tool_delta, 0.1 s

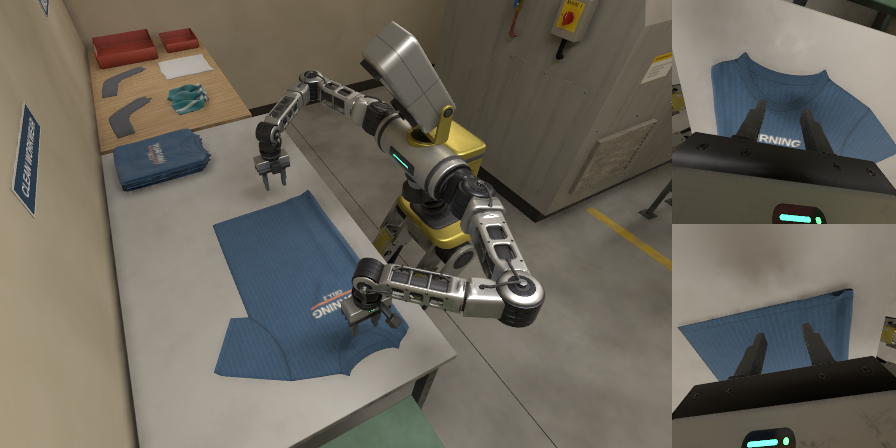R -223 861 1045, 0 100 0, 89 0 46, 51. L 62 861 488, 0 100 0, -89 0 -45, 48. Base. Camera 973, -1 71 70, 100 1 0

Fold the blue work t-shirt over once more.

R499480502500500500500 L500520502
